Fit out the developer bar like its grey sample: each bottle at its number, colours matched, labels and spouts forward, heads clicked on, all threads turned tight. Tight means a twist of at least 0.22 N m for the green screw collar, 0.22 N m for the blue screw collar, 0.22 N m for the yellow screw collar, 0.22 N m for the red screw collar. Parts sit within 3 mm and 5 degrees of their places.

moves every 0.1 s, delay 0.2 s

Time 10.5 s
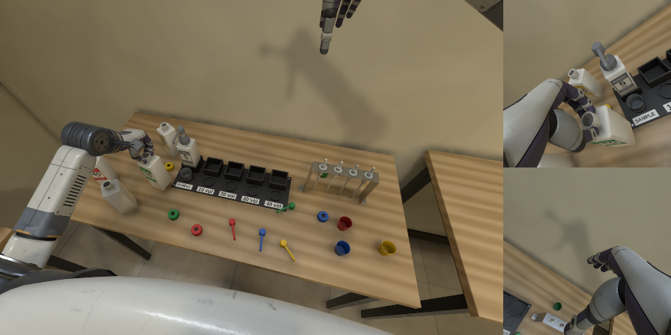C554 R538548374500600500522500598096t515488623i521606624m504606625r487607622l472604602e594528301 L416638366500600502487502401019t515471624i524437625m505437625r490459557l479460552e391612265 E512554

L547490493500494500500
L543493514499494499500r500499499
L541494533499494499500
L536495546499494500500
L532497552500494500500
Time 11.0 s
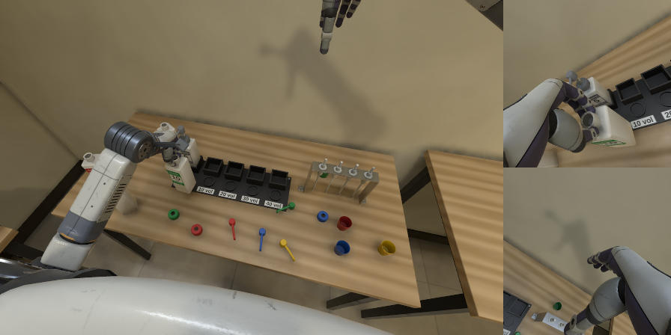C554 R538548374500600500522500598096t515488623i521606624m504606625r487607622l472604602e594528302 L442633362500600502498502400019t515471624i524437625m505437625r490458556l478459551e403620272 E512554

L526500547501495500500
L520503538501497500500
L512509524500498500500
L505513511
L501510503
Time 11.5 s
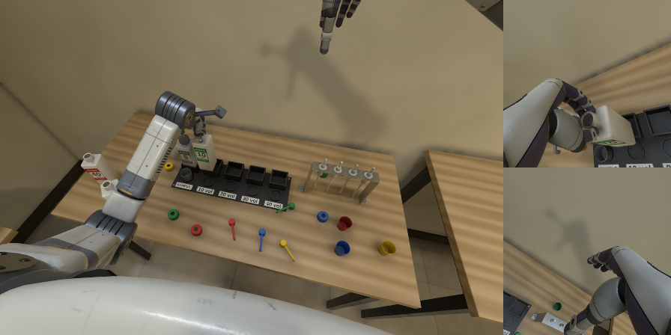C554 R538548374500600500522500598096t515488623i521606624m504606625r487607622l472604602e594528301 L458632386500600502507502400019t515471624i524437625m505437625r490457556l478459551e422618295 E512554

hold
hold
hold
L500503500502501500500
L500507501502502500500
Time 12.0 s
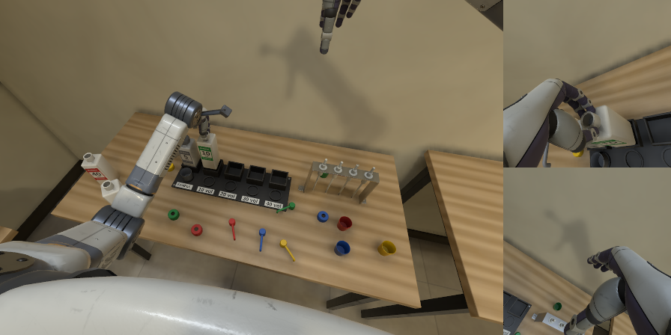C554 R538548374500600500522500598096t515488623i521606624m504606625r487607622l472604602e594528301 L460636389500600501508502400019t515471624i524437625m505437625r490457556l478459551e425618296 E512554

L500511501501502500500
L499514500
L500517500
L500519500
L500518500
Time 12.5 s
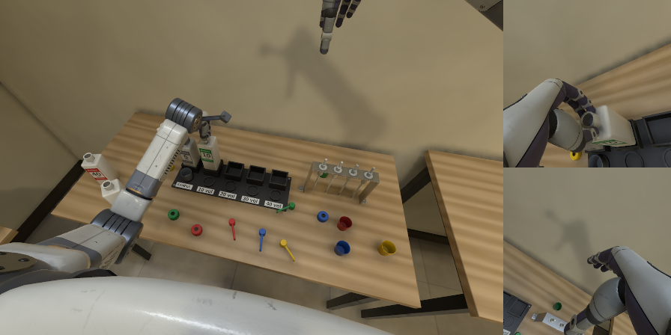C554 R538548374500600500522500598096t515488623i521606624m504606625r487607622l472604602e594528301 L460640389500600503506503400019t515471624i524437625m505437625r490457556l478459551e424619294 E512554

L501515500
L501508500
hold
hold
Lt501480494i498511497m500510496
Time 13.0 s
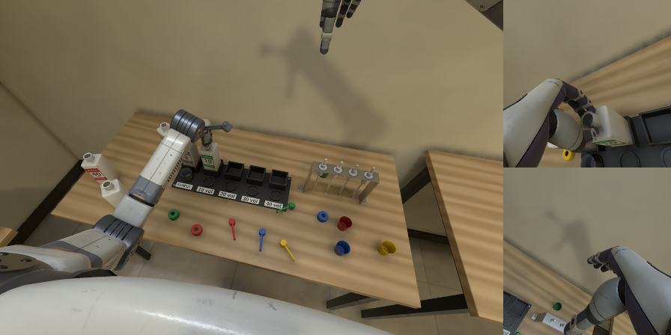C554 R538548374500600500522500598096t515488623i521606624m504606625r487607622l472604602e594528301 L460648389500600503506503400019t515471624i524437625m505437625r490457556l478459551e424621292 E512554

Lt500493498i499504499m500503499
Lt500501500i500499500m500499500
Lt500503500i500497500m500497500
Lt500504500i500495500m500495500
Lt500508500i500492500m500491500r500500503l500501501
Lt500506500r500501504l500502505
L500500500i500497500m501496500r500502507l500501504
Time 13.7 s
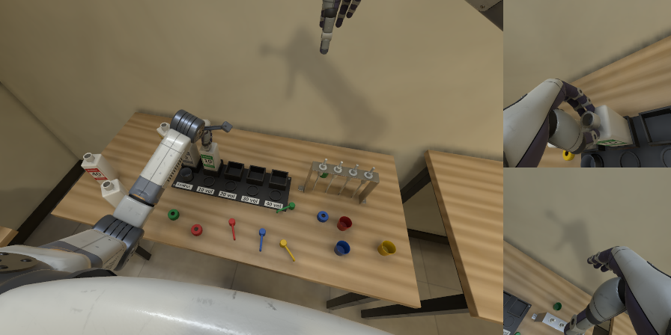C554 R538548374500600500522500598096t515488623i521606624m504606625r487607622l472604602e594528301 L460648389500600503506503400028t515475624i524432625m505432625r490457556l478459551e424621292 E512554

L500498500r500501504
L499489501r500499503l501500502
L499479504r500500502
L496477515t500499500r500500502l500500502
L493481528500501500500t500500501i500499500l500500502
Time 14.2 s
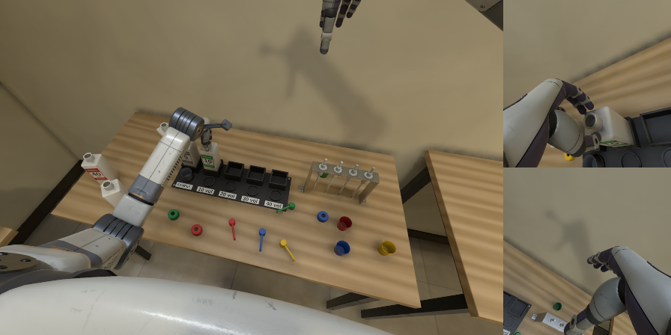C554 R538548374500600500522500598096t515488623i521606624m504606625r487607622l472604602e594528301 L460645390500600504506504400038t515480624i524427625m506427625r490458563l478460556e424621292 E512554

L485489542r500500502
L477495551500501500500t500501500r500501501
L465497550500502500500r500501501l500500501
L455497544500502500500m500499500
L446497534500502500500
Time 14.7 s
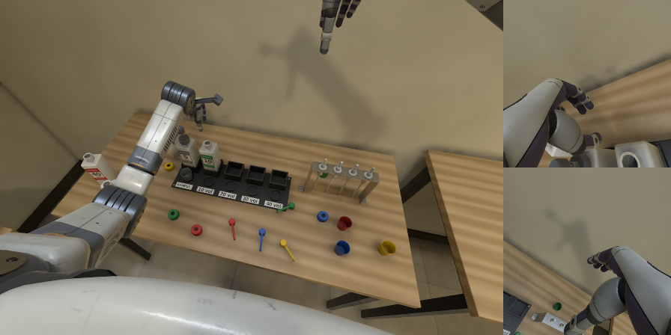C554 R538548374500600500522500598096t515488623i521606624m504606625r487607622l472604602e594528301 L452638409500600503504503400039t515480625i524426625m506427625r490459566l478460559e426612306 E512554

L443498523i500499500l501501501
L445498508501501500500
L454499494t500501500
L462502483500501500500
L471507479
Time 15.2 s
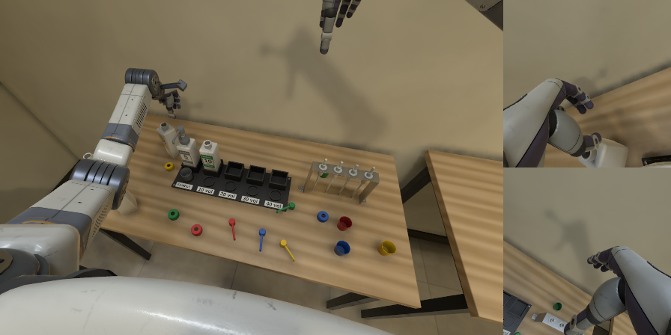C554 R538548374500600500522500598096t515488623i521606624m504606625r487607622l472604602e594528301 L424637422500600502501502400040t515480624i524425625m506426625r490460566l479461560e420599315 E512554

L482512484
L492515493
L498511499
hold
L501501500
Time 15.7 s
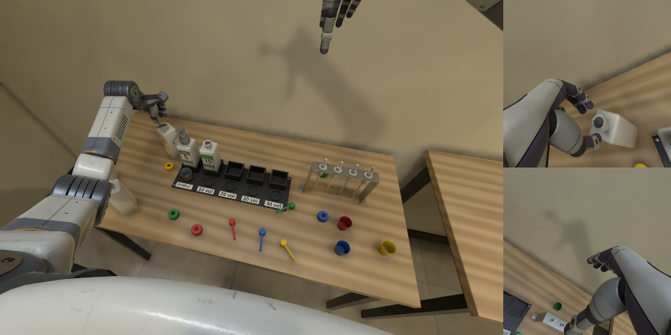C554 R538548374500600500522500598096t515488623i521606624m504606625r487607622l472604602e595528301 L413642415500600502500502400041t515481624i524425626m506426625r490460566l479461560e411602308 E512554

hold
L500501499t500499500i500501500
L500508500500501501500
L501516501m500501500
L502518501499501500500t501492499i500504499m500504499r500500499l500500499
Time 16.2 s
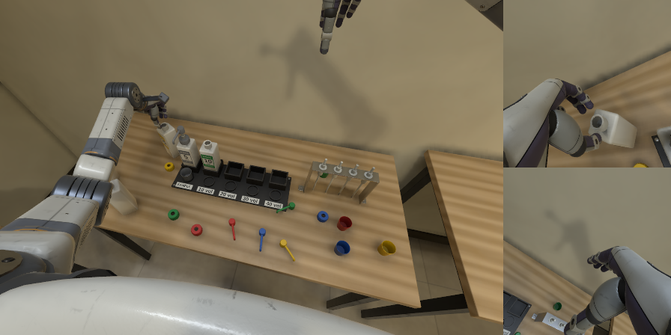C554 R538548374500600500522500598096t515488623i521606624m504606625r487607622l472604602e594528301 L413643415500600502500502400040t515481624i524426625m506426625r490460566l479461560e411603308 E512554

L501515501t500499500i500501500m500501500r499500500
L500508500t501492499i499505499m500504499r500500499
L500503500t500502500i500499500m500499500r500500501
Lm500499500
Ll500500501
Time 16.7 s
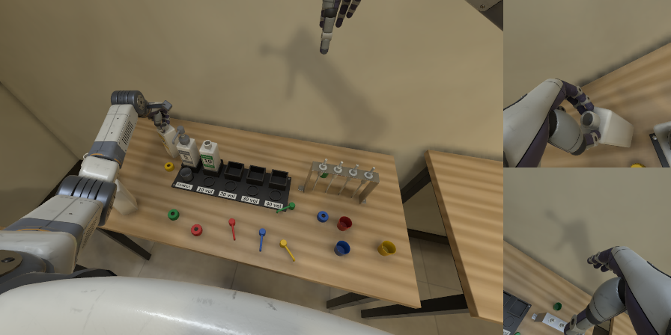C554 R538548374500600500522500598096t515488623i521606624m504606625r487607622l472604602e594528301 L414650415500600501499501400030t516475624i523430625m506429625r490460566l479461559e413603308 E512554

Lt500497501i500503501m500504501
hold
Lt500496500i500505500m500505500
Lt500495500i500506500m500506500r500500499
Lt500495500i500506500m500506500
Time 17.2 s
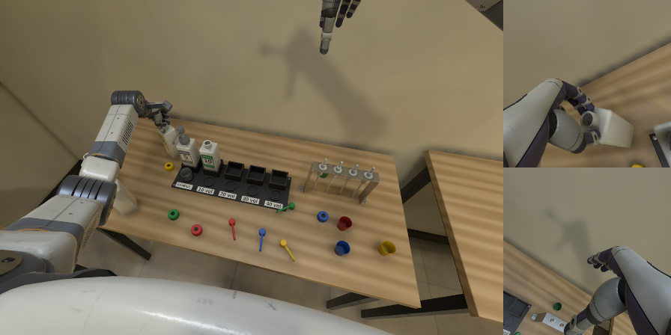C554 R538548374500600500522500598096t515488623i521606624m504606625r487607622l472604602e594528301 L414650415500600501499501400028t515475625i524431626m506431626r490460567l478461560e413603308 E512554

Li500506500m500506500
Lt500495499i500503499m500503499
Lt501484495i499507497m499507496r500499498l501499498
Lt502473490i498511496m499511494r500500497l501500497
Lt503471489i498514496m499513494r500500497l501500497
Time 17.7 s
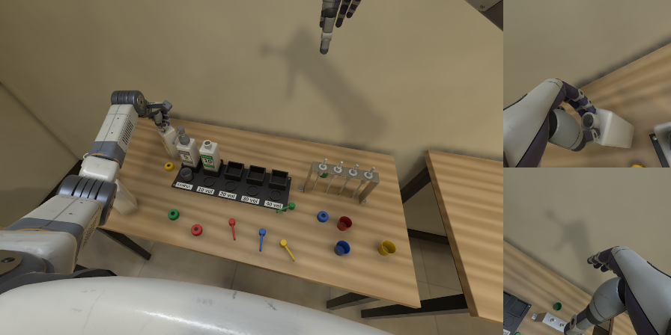C554 R538548374500600500522500598096t515488623i521606624m504606625r487607622l472604602e594528301 L414650415500600502499502400021t515473625i524436626m507436626r490460566l479461560e413603308 E512554

L500498500i498515495m500514494r500500497l501500497
L501489500r500500497
L504480501r500500497l500500498
L514477506501498500500r500500497l500500498
L526479511500496500500
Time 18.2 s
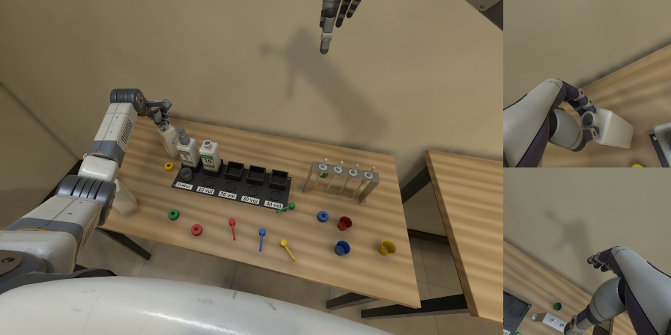C554 R538548374500600500522500598096t515488623i521606624m504606625r487607622l472604602e594528301 L414647415500600501499501400019t515470624i525437625m507436625r490460561l479461555e413603308 E512554

L539485514500494500500r500499497l500499498
L548491514500493500500
L557495506500492500500
L560494496500491500500r499499499l500499499
L560493488500491500500
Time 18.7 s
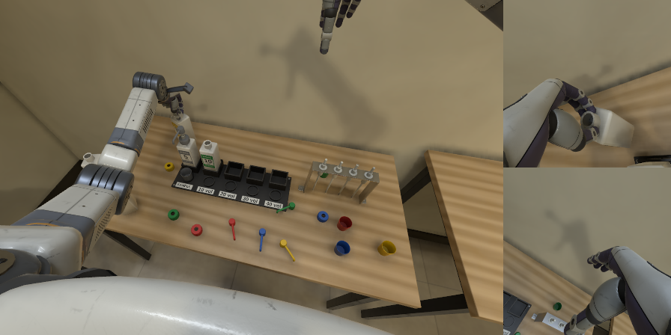C554 R538548374500600500522500598096t515488623i521606624m504606625r487607622l472604602e594528301 L433639421500600502508502400019t515470624i525437625m507436625r490459557l479460552e421602314 E512554

L559493483500491500500
L558494480500491500500r500498499l500499499
L557494478500491500500e529509497
L555494475499491500500e521503500
L555494473499492500500e511496504
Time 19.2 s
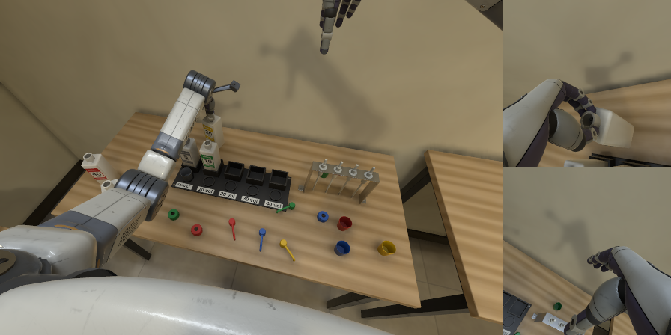C554 R538548374500600500522500598096t515488623i521606624m504606625r487607622l472604602e594528301 L465635413500600502526502403019t515470624i525437625m507436625r490458556l478458551e438607314 E512554

L553494469500492500500e508494506
L548495464499491500500e516500500
L542495459499491500500e523507493
L537496455499492500500e523511487
L529500459499493500500e518512486
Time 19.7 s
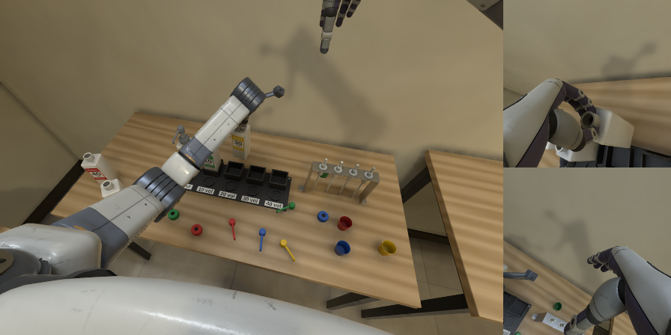C554 R538548374500600500522500598096t515488623i521606624m504606625r487607622l472604602e595528301 L493632396499600502541502409019t515470624i525437625m507436625r490457556l478458551e447607314 E512554

L521504466499494500500e514510487
L511510479
L505513490499499500500
L502509497
hold
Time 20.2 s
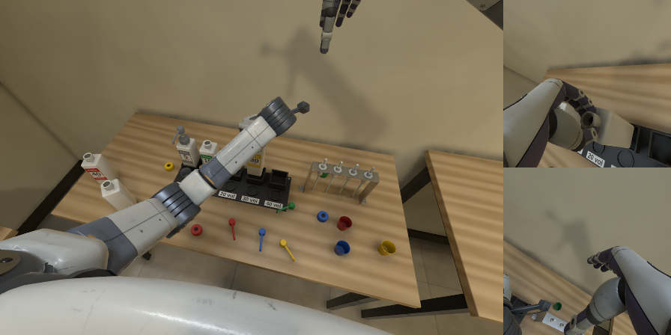C554 R538548374500600500522500598096t515488623i521606624m504606625r487607622l472604602e594528301 L505634379499600502550502414019t515470624i525437625m507436625r490457556l478458551e456613308 E512554

L500500500
hold
L499500500500499500500
L499503502501498499500
L499506502501497498500t504472489i496515495
L500510501
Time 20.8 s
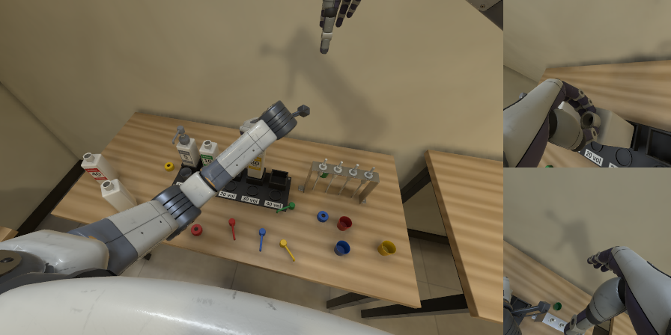C554 R538548374500600500522500598096t515488623i521606624m504606625r487607622l472604602e594528301 L505636378499600501551502414019t515470624i525437625m507436625r490457556l478458551e456614306 E512554

L500513500500499500500
L500517500
L500520500
L500518500
L500514500
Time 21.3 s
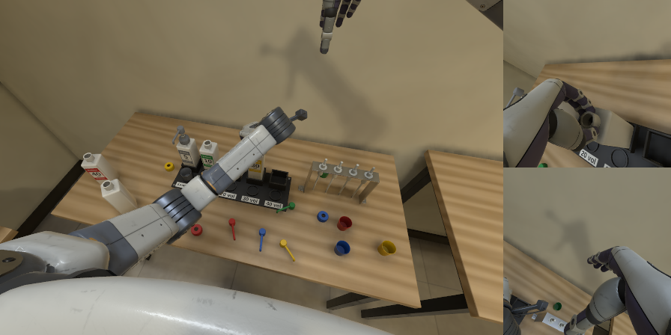C554 R538548374500600500522500598096t515488623i521606624m504606625r487607622l472604602e594528301 L505642379500600502554502416019t516470624i523436626m507436625r490457556l478458551e456615304 E512554

L500508500
hold
hold
Lt503479493i499512496m499510496
Lt501493498i500504499m500504499
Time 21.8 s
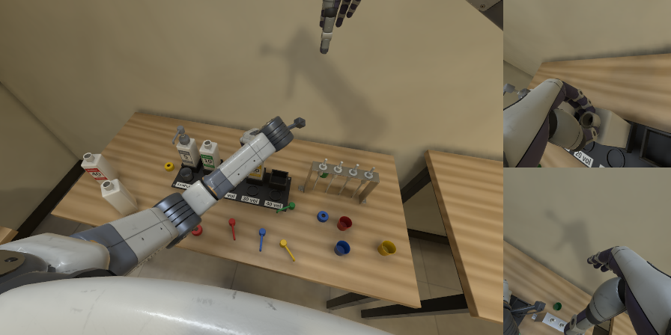C554 R538548374500600500522500598096t515488623i521606624m504606625r487607622l472604602e594528301 L505648379500600502553502415019t516470624i523436626m506436625r490457556l478458551e456617303 E512554

Lt500501500i500499500m500499500
Lt500503500i499497500m500497500
Lt500504500i499495500m500495500
Lt500509500i499491500m500491500r500502504l501502502
Lt500507500i500493500m500494500r500501503l500501503
Lt500503500i500497500r500502507l501502506
Li501500500r500500504l500501503
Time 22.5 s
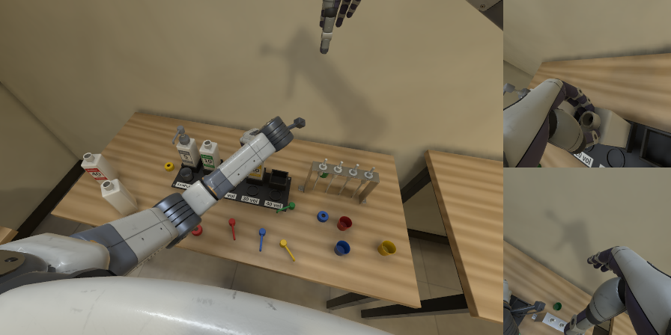C554 R538548374500600500522500598096t515488623i521606624m504606625r487607622l472604602e594528301 L505648379500600502554502416031t515476624i523430626m506430626r490458557l478459551e456617303 E512554

Lr500500504l501502503
L500498500r500500502l501501503
L499487500r500500502
L497475499r500500502
L490468495r500501501e491496507
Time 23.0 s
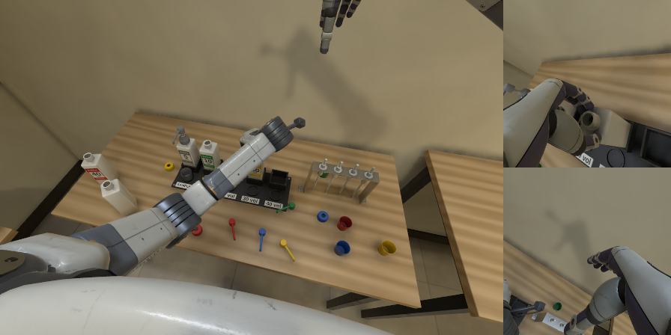C554 R538548374500600500522500598096t515488623i521606624m504606625r487607622l472604602e594528301 L505648379500600502553502416037t515479624i524427626m506427625r490459564l479461558e456617303 E512554

L480467491r500501501e482498505
L464475484
L452486479
L443495478
L439501480499501500500
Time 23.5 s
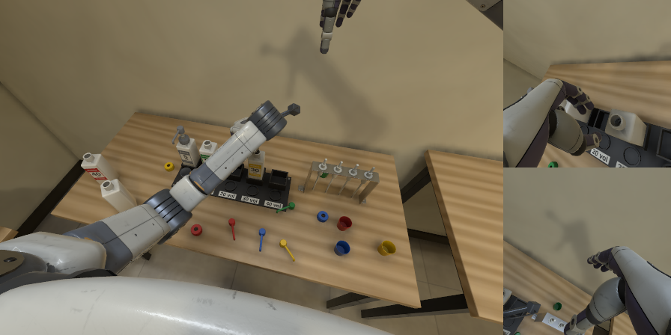C554 R538548374500600500522500598096t515488623i521606624m504606625r487607622l472604602e594528301 L496633374500600502553502416037t515479624i524427626m506427625r490460566l479461559e448616304 E512554

L437503484e445504476
L436503488500501501500t500501500i500499500e444499475
L437503491e448495474
L436503493e450491472
L435503495
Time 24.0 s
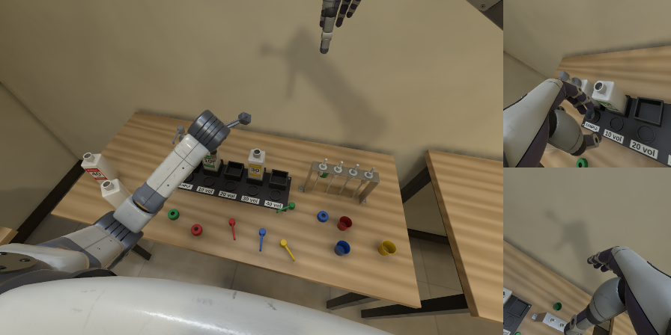C554 R538548374500600500522500598096t515488623i521606624m504606625r487607622l472604602e594528301 L463632365500600502552502415038t515479624i524427626m506427625r490460566l479461559e421620291 E512554

L435503497m500499500
L435503498500501500500
L436502498
L436502499
L436503501
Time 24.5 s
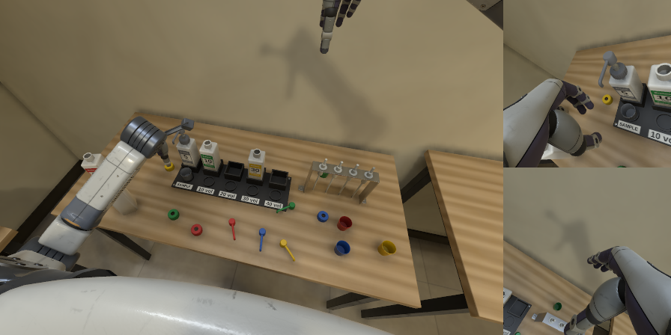C554 R538548374500600500522500598096t515488623i521606624m504606625r487607622l472604602e594528301 L428634362500600502551502414039t515480624i524426626m506426625r490460566l479461559e395613275 E512554

L436503502500500501500e475478478
L436503504500501501500
L436503507
L437503510t500501500i500499500
L439502516
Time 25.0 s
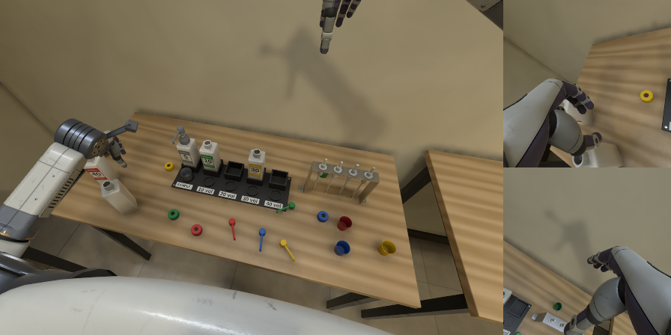C554 R538548374500600500522500598096t515488623i521606624m504606625r487607622l472604602e594528301 L393635363500600502550502414039t515480624i524426626m506426625r490460566l479461559e381602262 E512554

L443503521
L452506522
L464510518500501501500
L479513511
L492515505
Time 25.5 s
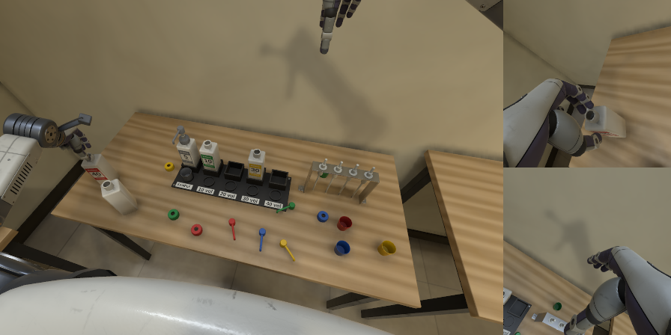C554 R538548374500600500522500598096t515488623i521606624m504606625r487607622l472604602e594528301 L362637372500600502550502414040t515481624i524425626m506426625r490460566l479461559e376595267 E512554

L499511501
hold
hold
hold
hold
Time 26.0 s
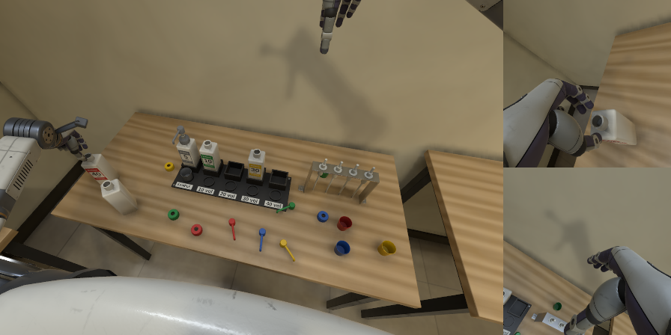C554 R538548374500600500522500598096t515488623i521606624m504606625r487607622l472604602e594528301 L356643375499600502549502413040t515481624i524425626m506426625r490460566l479461559e377595270 E512554

L501508502i500501500
L501515503t500499500i500502500m500501500
L501516503t500493499i499504499m500503499r500500499
L500514501t500499500i500502500m500501500r500500501
L500509500t499500500m500501500
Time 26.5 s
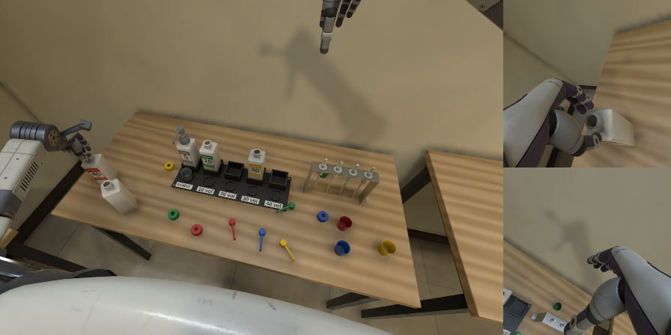C554 R538548374500600500522500598096t515488623i521606624m504606625r487607622l472604602e594528301 L356647376499600502549502413039t515480624i524427626m506426625r490460566l479461559e379597271 E512554

L500503500t500502500r500500501
hold
hold
Lt500496500i500506499m500505500
hold
Lt500496500i500506500m500505500
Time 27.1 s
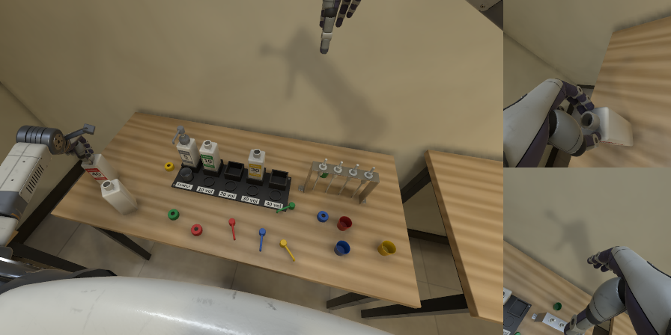C554 R538548374500600500522500598096t515488623i521606624m504606625r487607622l472604602e594528301 L356650376499600502549502413036t515479624i524428626m506428625r490460566l479461559e380598272 E512554

Lt500497500i500504500m500505500
Lt500497500i500504500m500505500
Lt500497500i500505500m500505500
Lt500501500m500500499
Lt500496499i499501499m500503498r500500499
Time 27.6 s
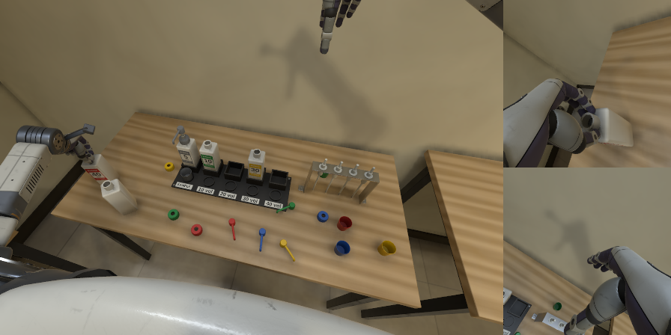C554 R538548374500600500522500598096t515488623i521606624m504606625r487607622l472604602e594528301 L356650376499600502549502413023t515474624i524436625m506436626r490460566l479461559e380598272 E512554

Lt501484496i498505498m500507497r500500497l500499499
Lt502478494i498508497m500510497l500500497
L500498500r500500497l501500497
L501489500i499509497m499511496r500500497l501499497
L504480500r500500497l501499498
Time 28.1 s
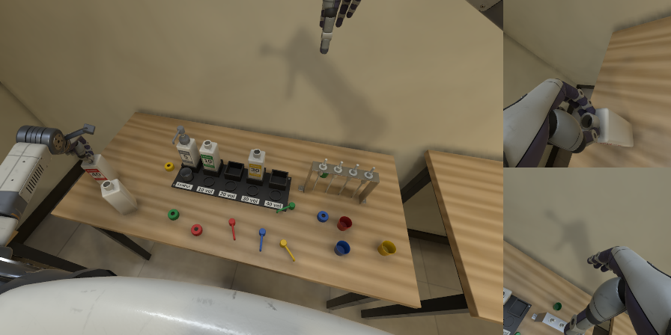C554 R538548374500600500522500598096t515488623i521606624m504606625r487607622l472604602e594528301 L356650376499600502549502413020t516472624i523438625m507436625r490460564l479461557e380598271 E512554

L516475500500501500500r500500497l500500498e493492496
L530475499t501480493r500500497l500500498e495494496
L545478498500502499500t501477493i498510497m500512495l500500498
L555481498500503499500t502475491i498511496m500514494r500499497l500499498
L559485495t502474491i498512496
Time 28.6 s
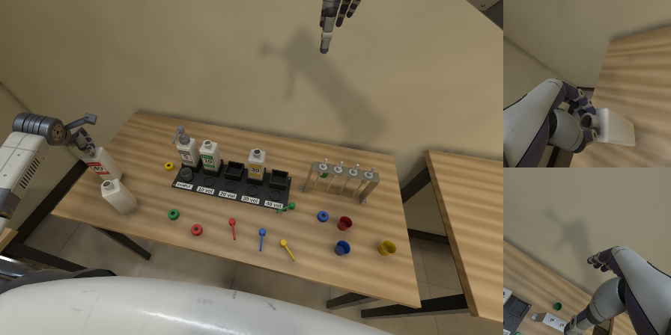C554 R538548374500600500522500598096t515488623i521606624m504606625r487607622l472604602e595528301 L365639376499600502548502413019t516472624i524439625m506436625r490460559l479460553e378595270 E512554

L559485492499502500500l500499499
L558485488500503500500r499499499l500499499
L558485486500503500500
L558485484499503500500
L558485484499503499500t502474490r500498499
